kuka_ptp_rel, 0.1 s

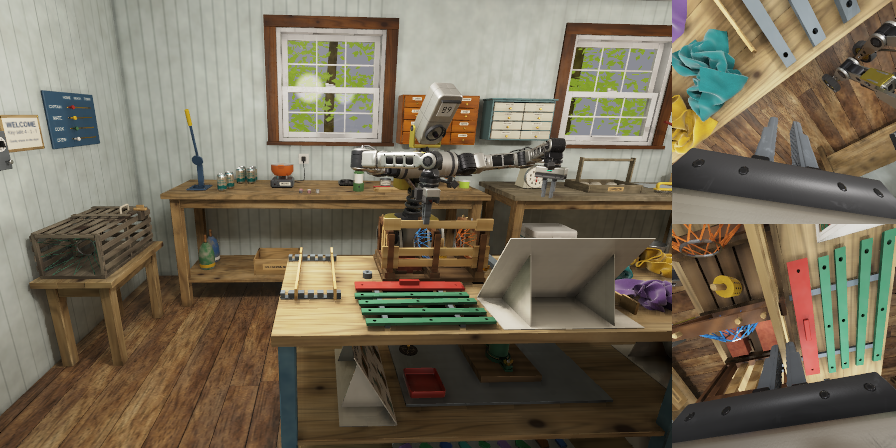R joints 104 38 -97 78 -80 94 -39, 524 -225 1059, 0 -1 -100, 98 -20 0, 8. L joints 124 83 -105 105 -82 107 -38, 360 431 1092, 0 0 -100, -87 -50 0, 19. Torso joints 435. Base. Camera 1643 -830 1403, -93 23 -28, 24 97 1

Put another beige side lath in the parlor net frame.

R: PTP_REL {A1 -0.11, A2 0.01, A3 -0.03, A4 0.03, A5 -0.06, A6 -0.11, A7 0.01}
R: GRIP(0.0)
